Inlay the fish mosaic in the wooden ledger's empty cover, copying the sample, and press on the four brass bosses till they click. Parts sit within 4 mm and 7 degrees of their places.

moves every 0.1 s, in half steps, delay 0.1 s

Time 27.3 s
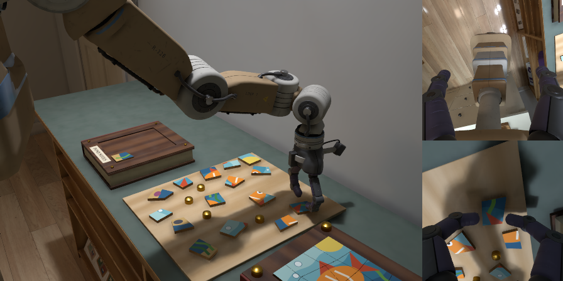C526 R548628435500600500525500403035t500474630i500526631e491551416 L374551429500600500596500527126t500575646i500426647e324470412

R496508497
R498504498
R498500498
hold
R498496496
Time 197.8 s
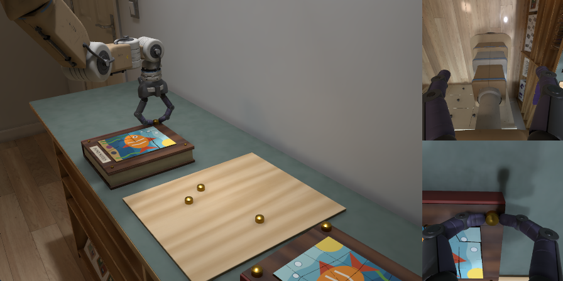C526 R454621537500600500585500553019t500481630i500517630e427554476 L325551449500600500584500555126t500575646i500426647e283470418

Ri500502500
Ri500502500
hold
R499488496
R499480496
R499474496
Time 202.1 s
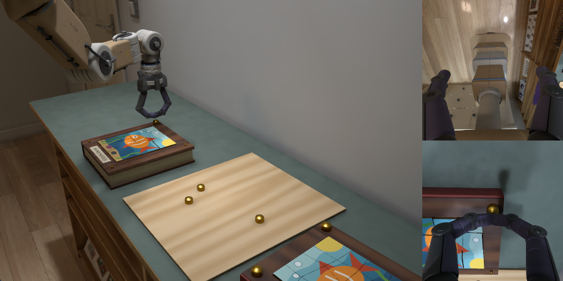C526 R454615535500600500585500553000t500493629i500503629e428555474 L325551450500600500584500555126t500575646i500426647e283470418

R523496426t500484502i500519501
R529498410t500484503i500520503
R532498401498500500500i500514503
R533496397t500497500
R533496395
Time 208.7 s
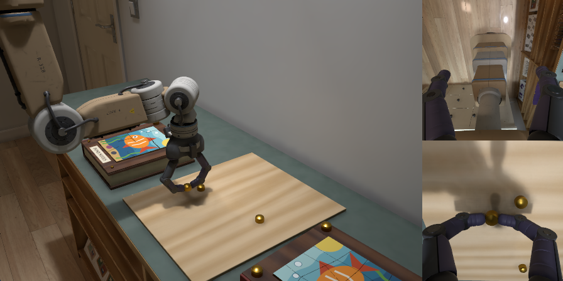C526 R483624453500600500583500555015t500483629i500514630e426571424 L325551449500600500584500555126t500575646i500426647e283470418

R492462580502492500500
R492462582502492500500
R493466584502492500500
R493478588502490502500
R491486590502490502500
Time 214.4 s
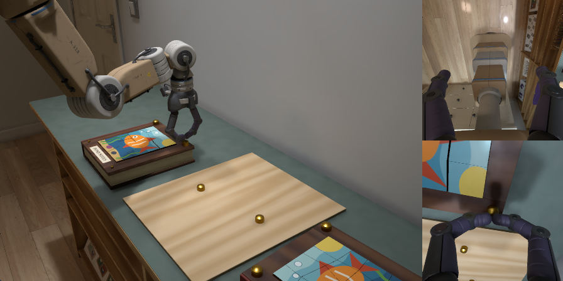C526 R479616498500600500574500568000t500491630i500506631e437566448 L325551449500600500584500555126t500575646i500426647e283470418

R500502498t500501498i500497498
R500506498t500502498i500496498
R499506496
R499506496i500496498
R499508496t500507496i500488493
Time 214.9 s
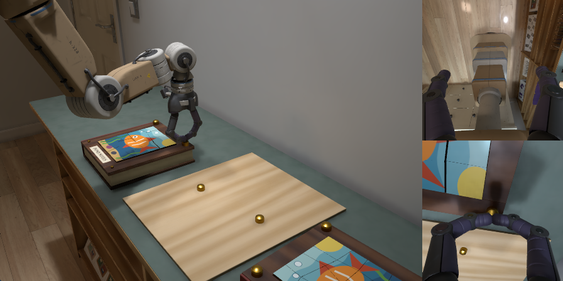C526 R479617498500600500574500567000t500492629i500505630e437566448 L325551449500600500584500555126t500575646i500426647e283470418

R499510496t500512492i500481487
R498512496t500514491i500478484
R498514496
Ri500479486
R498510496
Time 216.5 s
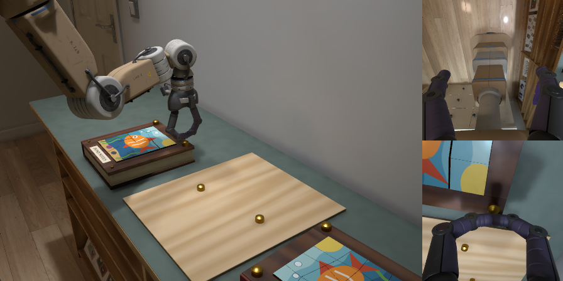C526 R480615496500600500574500568000t500494629i500504629e438566446 L325551450500600500584500555126t500575646i500426647e283470418

R518498435t500484501i500518501
R520502423t500484502i500519502
R521506415t500490502
R523520414i500506501
R522536421
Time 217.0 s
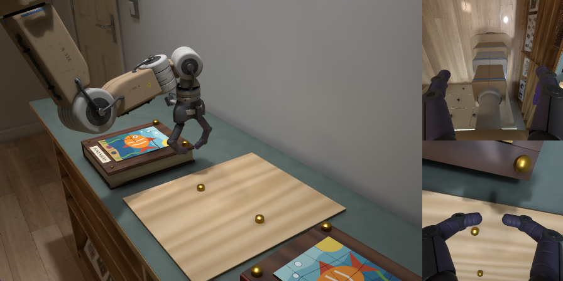C526 R486618475500600501574500568029t500477630i500522630e434569435 L325551449500600500584500555126t500575646i500426647e283470418

R519540431t500501500
R516534437i500499500
R512522450
R509512461t500501500
R505504475
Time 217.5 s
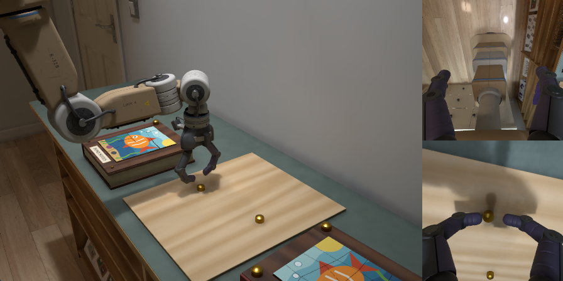C526 R490626460500600500574500567027t500478630i500522630e430570432 L325551449500600500584500555126t500575646i500426647e283470418

R502500486
hold
hold
hold
R501510496
R501524496500502500500
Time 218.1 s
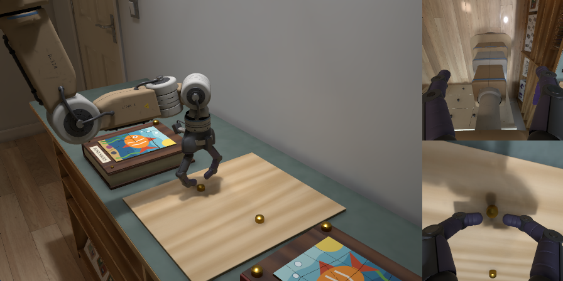C526 R490626459500600500574500568026t500478630i500521630e430570432 L325551449500600500584500555126t500575646i500426647e283470418

R500520498
R498512498
R499506496
R499502496
hold
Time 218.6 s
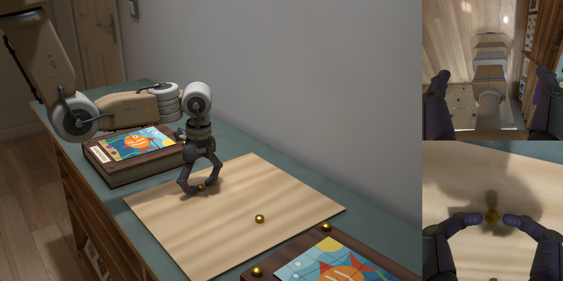C526 R490632458500600500574500567026t500478630i500521630e429570434 L325551449500600500584500555126t500575646i500426647e283470418

hold
Rt500504500i500495500
hold
Rt500504500i500495500
Rt500503500i500496500
Rt500503500
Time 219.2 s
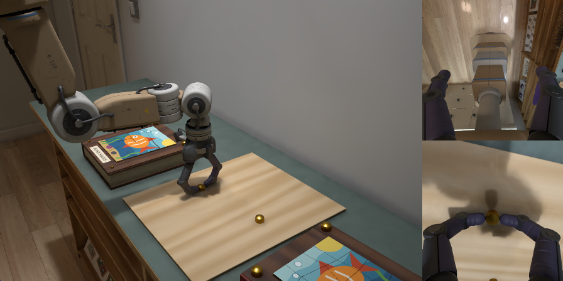C526 R490632458500600500574500567018t500482630i500517631e429570434 L325551449500600500584500555126t500575646i500426647e283470418

Rt500499499i500498499
Rt500501498i500495497
Rt500502497i500494496
Rt500504498i500493497
Ri500494498
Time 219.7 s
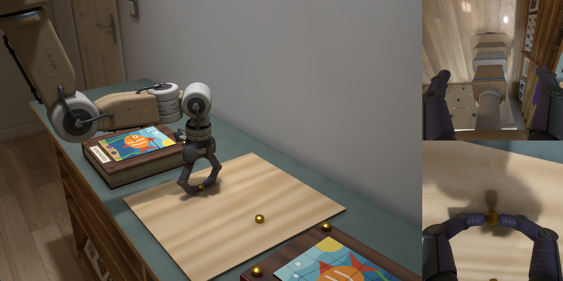C526 R490632458500600500574500567015t500482629i500514629e429570434 L325551449500600500584500555126t500575646i500426647e283470418

hold
R500494498t500504498
R500492498
R499486496
R498480496
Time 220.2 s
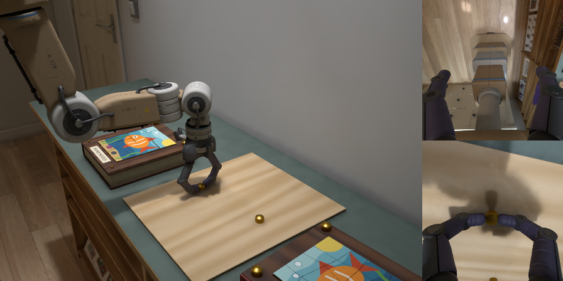C526 R490630458500600500574500567015t500483629i500514630e429570434 L325551449500600500584500555126t500575646i500426647e283470418

R500478498
R500478498
R500480498
R500486498
hold
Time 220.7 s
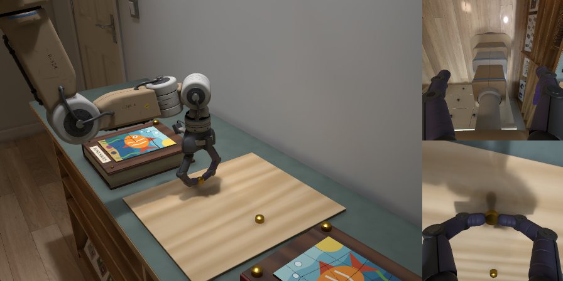C526 R490626458500600500574500567015t500483629i500514630e430570432 L325551449500600500584500555126t500575646i500426647e283470418

hold
hold
R488494504
R475490511
R460482519e493502481
R449472527
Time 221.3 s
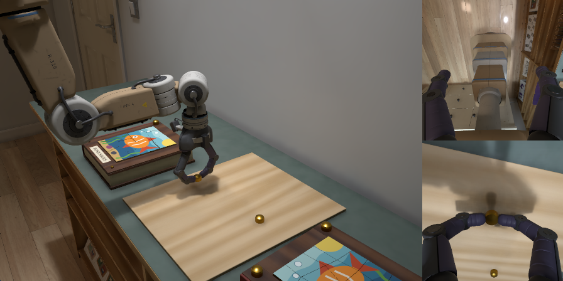C526 R488625460500600500574500567015t500483629i500514630e429571430 L325551449500600500584500555126t500575646i500426647e283470418

R440462534
R430456539
R427464542
R421478542
R421490542
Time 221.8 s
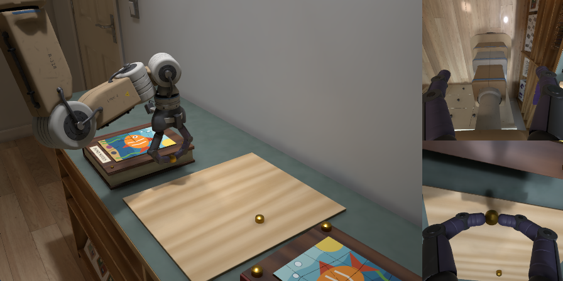C526 R471616470501600499574500567015t500483629i500514630e428570422 L325551449500600500584500555126t500575646i500426647e283470418

R419494545
R419496547502498502500
R419496547
R421496546
R421496546
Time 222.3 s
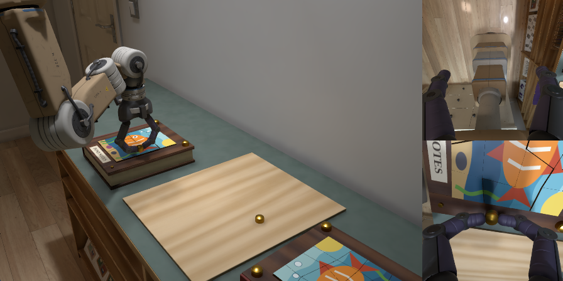C526 R446615484501600500574500568015t500483629i500514630e428571424 L325551449500600500584500555126t500575646i500426647e283470418

R417496547
R417496547
R417496547
R421496546
R429496541
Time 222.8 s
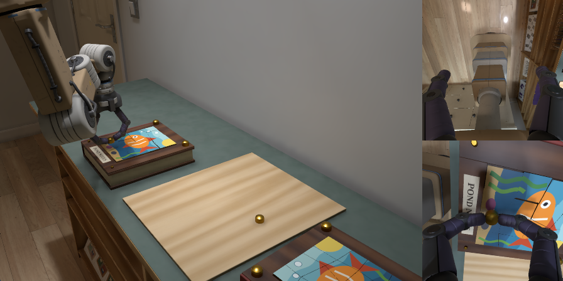C526 R426615496501600500574500568015t500483629i500514630e427571432 L325551449500600500584500555126t500575646i500426647e284470418

R434494539
R449494529
R464496519
R479496511
R487496506
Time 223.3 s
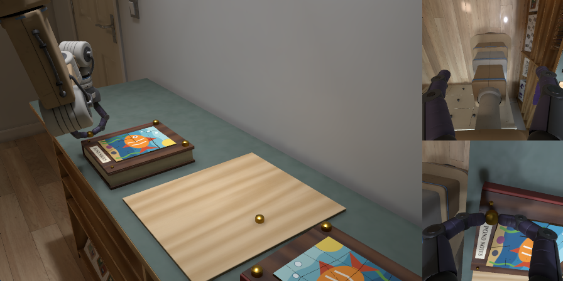C526 R411615506501600500574500567015t500483629i500514630e423571442 L325551450500600500584500555126t500575646i500426647e284470418

hold
hold
hold
R502506498
R502516498
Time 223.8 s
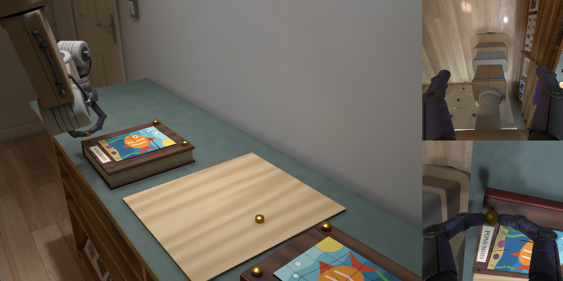C526 R409616507500600500574500567015t500483629i500514630e422571443 L325551449500600500584500555126t500575646i500426647e284470418

R500514498
R500508498
R500504498
R500502498
R499502496
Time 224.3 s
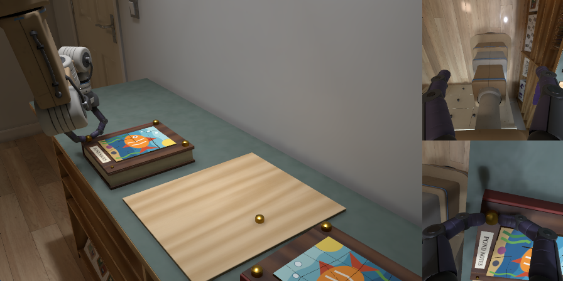C526 R409619507500600500574500568015t500483629i500514630e420571442 L325551449500600500584500555126t500575646i500426647e284470418

R499502496
R500502498
R500500498
hold
hold
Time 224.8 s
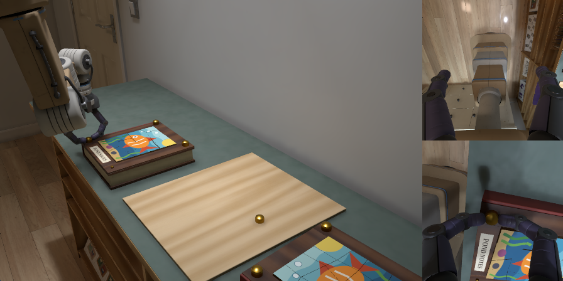C526 R409620507500600500574500567015t500483629i500514630e420571442 L325551449500600500584500555126t500575646i500426647e284470418

hold
Rt500502500i500497499
Rt500500499i500499500
Rt500498500i500502500
Rt500496500i500503500
Rt500497500
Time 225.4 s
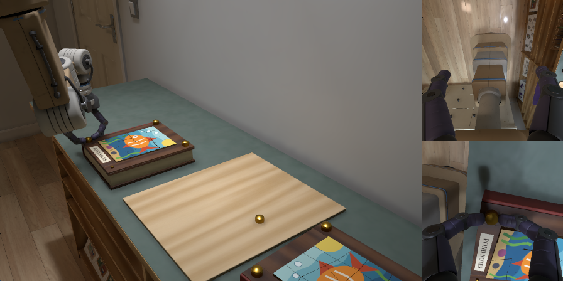C526 R409620507500600500574500568017t500481629i500515630e420571442 L325551449500600500584500555126t500575646i500426647e284470418

R499498496i500502500
Rt500501500i500502500
Rt500501500i500502500
R500492498i500502500
R500486498
R498480498t500500501
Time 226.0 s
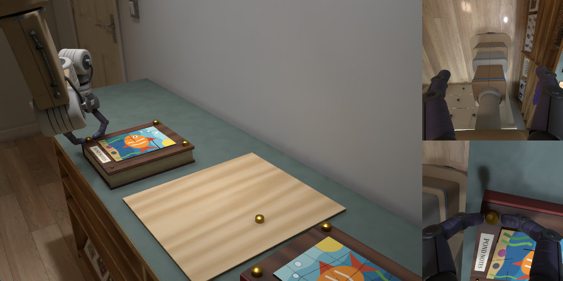C526 R409620507500600500574500567023t500480629i500519630e420571442 L325551449500600500584500555126t500575646i500426647e284470418

R498476496
R498480496
R499490496
hold
hold
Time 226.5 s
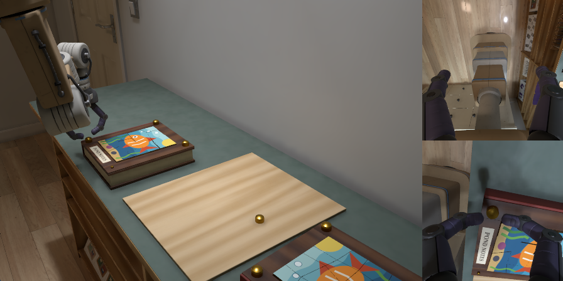C526 R409616507500600500574500567024t500480630i500520630e422571443 L325551449500600500584500555126t500575646i500426647e284470418

R500496498t500505500i500495500
hold
Rt500505500i500495500
Rt500503500i500495500
Rt500503500i500495500
Rt500503500i500495500
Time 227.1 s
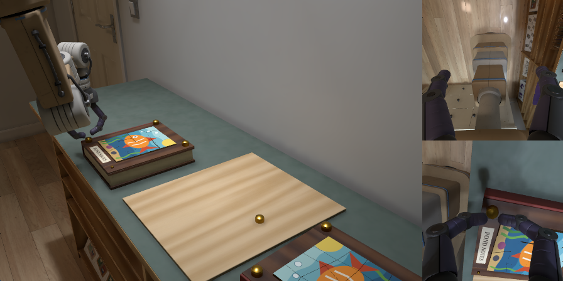C526 R409616507500600500574500567011t500486630i500514630e422571443 L325551449500600500584500555126t500575646i500426647e284470418

Rt500503500i500495500
Rt500504500i500495500
Rt500504500i500495500
Rt500504500i500496500
R500500498t500504500i500497500
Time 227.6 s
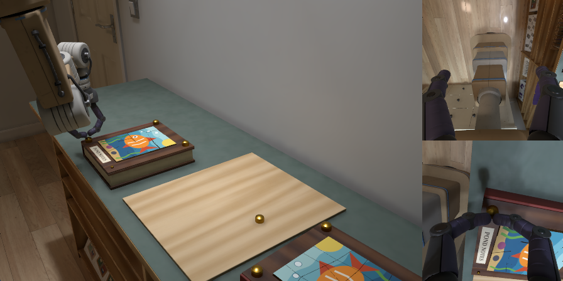C526 R409616507500600500574500568000t500491630i500507631e422571443 L325551449500600500584500555126t500575646i500426647e284470418

R500504498t500501498i500497498
R499506496t500502498i500495497
R499506496
R499508496t500504498i500493496
R499510496t500509495i500485491
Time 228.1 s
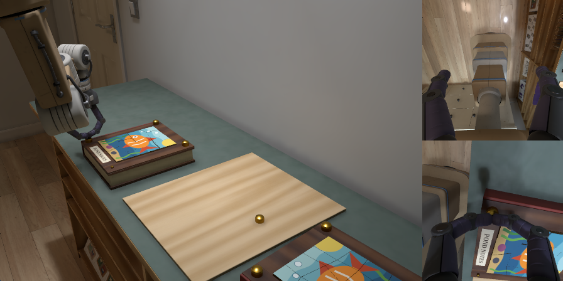C526 R409618507500600500574500568000t500493629i500505629e421571443 L325551449500600500584500555126t500575646i500426647e284470418

R499512496498500500500t500514491i500478485
R499514496
R499514496
Rt500513493
R499508496i500479487
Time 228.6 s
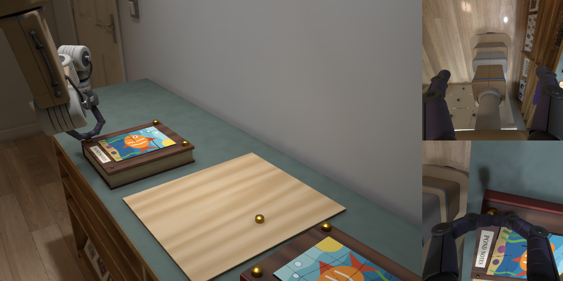C526 R409618507500600500574500568000t500494627i500504628e420571443 L325551449500600500584500555126t500575646i500426647e284470418

R499500496
R499490496
R499482496t500513492
R499480496t500513491i500479485
Ri500479484
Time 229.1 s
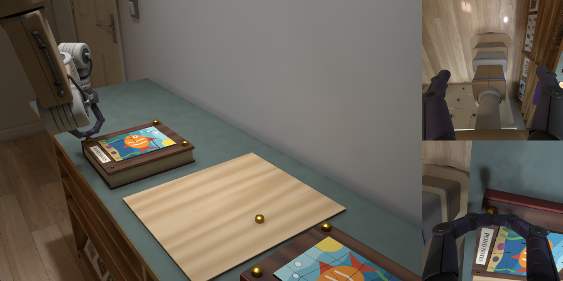C526 R409616507500600499574500568000t500494629i500504630e422570443 L325551450500600500584500555126t500575646i500426647e284470418

R499494496
hold
hold
R513496492t500511492i500482487
R530496484t500500497i500496495
R551496473500502500500t500488501i500512500
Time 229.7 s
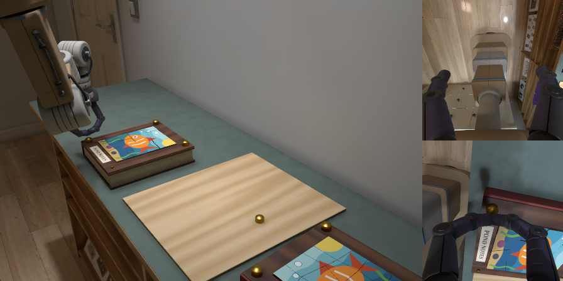C526 R411615506500600499574500568000t500494629i500504630e423571442 L325551450500600500584500555126t500575646i500426647e284470418

R566496465500504500500t500484501i500519501
R581496457500504500500
R593498454500504498500t500493501i500510502e523498461
R597498453500506498500t500498500e520498465
R595498454e513498472
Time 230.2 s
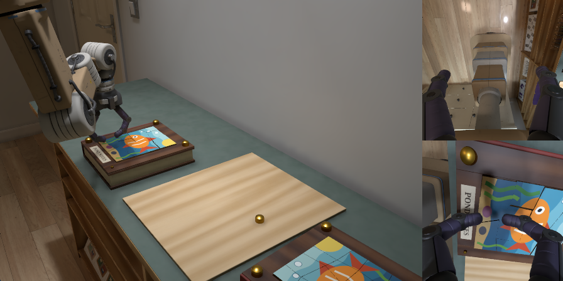C526 R433615496499600500576501565028t500477630i500522631e428571431 L325551449500600500584500555126t500575646i500426647e283470418

R595498452500504498500t500501500e509498479
R599496451500506498500i500499500e510498485
R599498451t500501500
R597498453500504498500t500501500
R597498453500506498500
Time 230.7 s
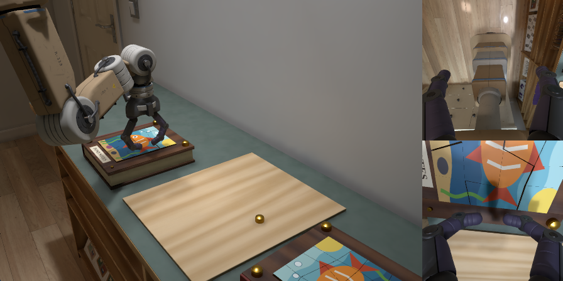C526 R457615484499600500578501562027t500478630i500522631e429571427 L325551449500600500584500555126t500575646i500426647e283470418

R599498453
R599498453500504498500
R599496453500506498500
R595496454
R597496453498504496500
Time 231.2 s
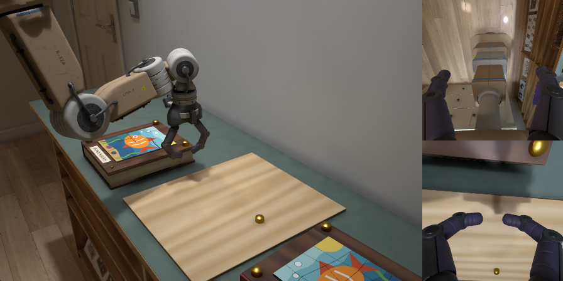C526 R487615471499600501582501558026t500479630i500521631e436568433 L325551449500600500584500555126t500575646i500426647e283470418

R601496453499506496500
R599498453500506498500
R589498456
R578496462500502498500
R559496472500502498500
